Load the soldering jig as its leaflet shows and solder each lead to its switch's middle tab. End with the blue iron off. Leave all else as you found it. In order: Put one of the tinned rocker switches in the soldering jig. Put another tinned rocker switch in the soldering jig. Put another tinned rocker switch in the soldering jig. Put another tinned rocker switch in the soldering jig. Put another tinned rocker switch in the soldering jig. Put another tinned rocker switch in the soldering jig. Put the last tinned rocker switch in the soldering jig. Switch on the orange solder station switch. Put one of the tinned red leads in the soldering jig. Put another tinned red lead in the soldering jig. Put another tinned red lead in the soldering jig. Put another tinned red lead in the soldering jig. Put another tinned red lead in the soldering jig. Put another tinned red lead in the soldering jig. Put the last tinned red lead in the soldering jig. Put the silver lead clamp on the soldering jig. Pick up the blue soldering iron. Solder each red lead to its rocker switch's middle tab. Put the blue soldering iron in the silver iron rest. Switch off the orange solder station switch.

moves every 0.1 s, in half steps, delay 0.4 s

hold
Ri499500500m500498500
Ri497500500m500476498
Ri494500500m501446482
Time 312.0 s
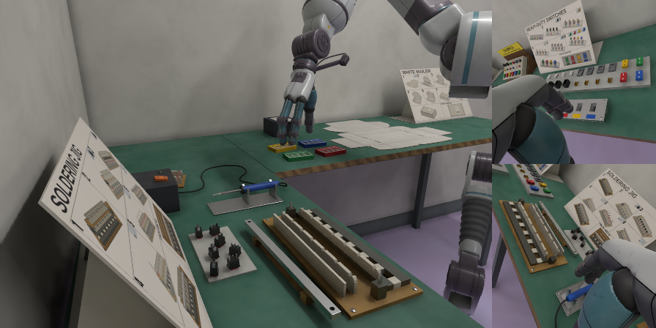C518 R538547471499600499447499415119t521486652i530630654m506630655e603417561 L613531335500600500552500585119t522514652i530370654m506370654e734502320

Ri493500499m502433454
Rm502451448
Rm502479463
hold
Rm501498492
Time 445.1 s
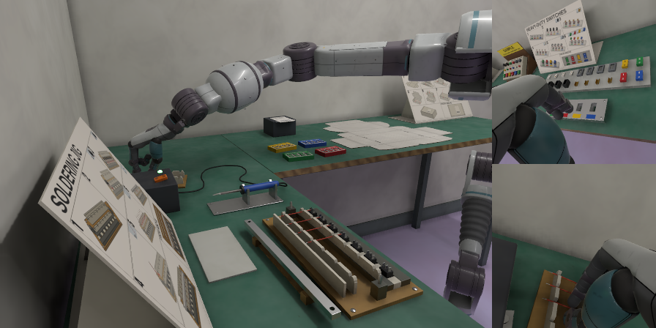C518 R423580488483598499402483509000t521545653i524571655m508554593e550504552 L613531335500600500552500585119t522514652i530370654m506370654e734501320

Rm500500497
hold
Rt500502499m500500497
R500492500
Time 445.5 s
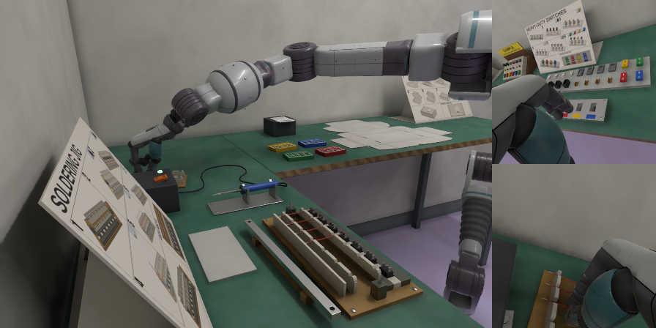C518 R423580488483598499402483509000t521548654i525567655m508554593e550504552 L613531335500600500552500585119t522514652i530370654m506370654e734501320

R500474500
R500448500
R500424500
R509418494500496500500
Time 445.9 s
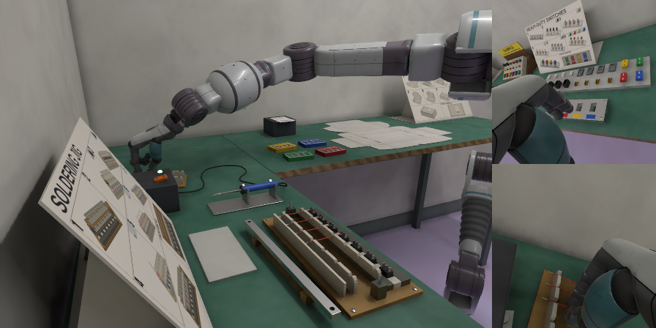C518 R423580488483598499402483509000t521548653i525568655m508554589e550504552 L613531335500600500552500585119t522514652i530370654m506370654e734501320

R521428485500492500500
R541446471500484500500e514490528
R564466454500474498500e522490536
R582482442500468498500e524488538
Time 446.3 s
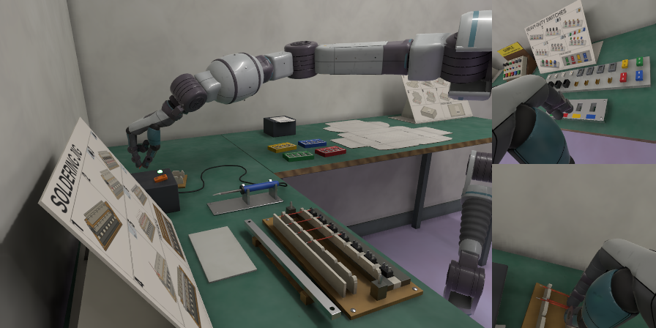C518 R424565488482598498402483508000t521548653i525568655m508554589e552501554 L613531335500600500552500585119t522514652i530370654m506370654e734501320

R587488438500466500500e524486536
R589490438500466498500e521490530
R589490438500464498500e520492528
R587492437500464498500e517492523
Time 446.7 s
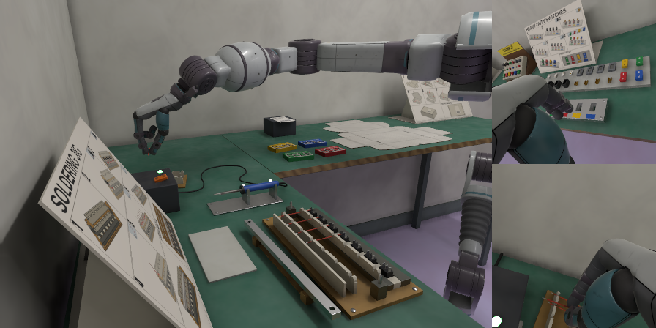C518 R434557480483598496402483495000t521548653i525568655m508554589e555499559 L613531335500600500552500585119t522514652i530370654m506370654e734502320

R586494435500464498500e511492514
R586498433499464496500e508494510
R583500429498462498500e503500503
R580504426498462498500e497504497
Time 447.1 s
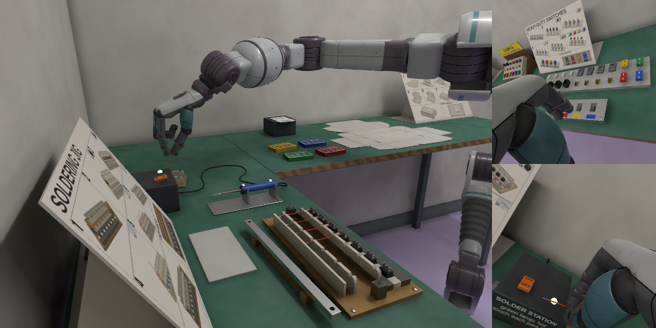C518 R455554465484598492407482467000t521548653i525568655m508554589e561496567 L613530335500600500552500585119t522514652i530370654m506370654e734502320

R580506426500462498500
R580506424500462498500
R578506424500462498500
R578508424500462498500
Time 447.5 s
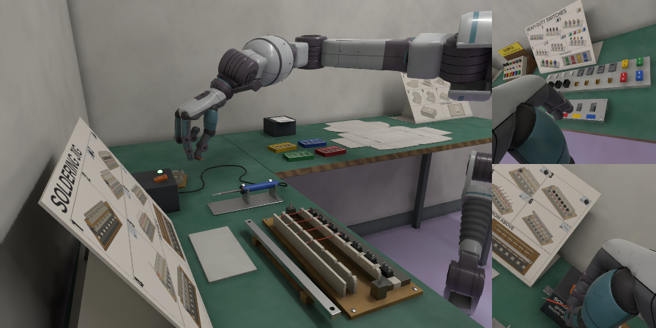C518 R472554450486598488419482444000t521548653i525568655m508554589e562496568 L613530335500600500552500585119t522514652i530370654m506370654e733502320

R578508424499462496500
R578508424499462496500
R578508424498462498500
R578508424498462498500
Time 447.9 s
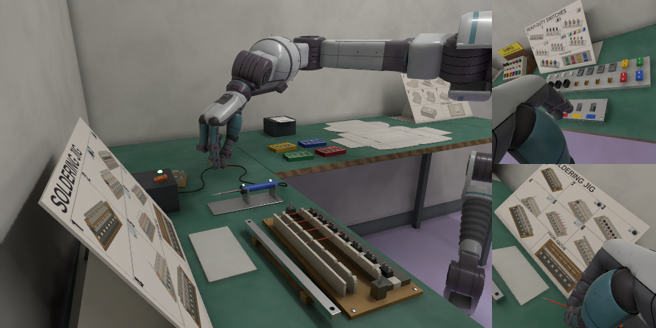C518 R487554436490598486435483426000t521548653i525568655m508554589e560497566 L613531335500600500552500585119t522514652i530370654m506370654e733502320

R578506424500462498500
R580506424500462498500
R578506424500464498500
R576506425500464500500
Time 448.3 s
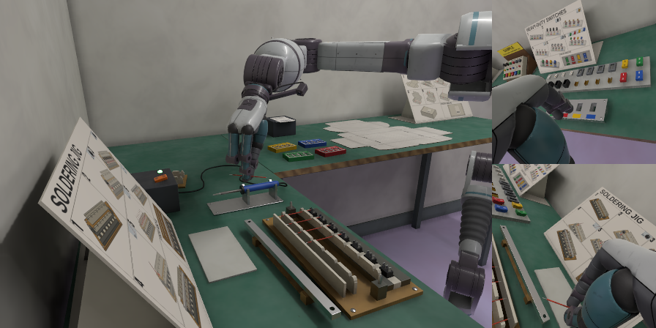C518 R504556420495598483458483411000t521548653i525568655m508554589e555499560 L613531335500600500552500585119t522514652i530370654m506370654e733502320

R576506425500462500500e468520435
R574506427500464498500
R569502430500468498500
R560514444500472498500
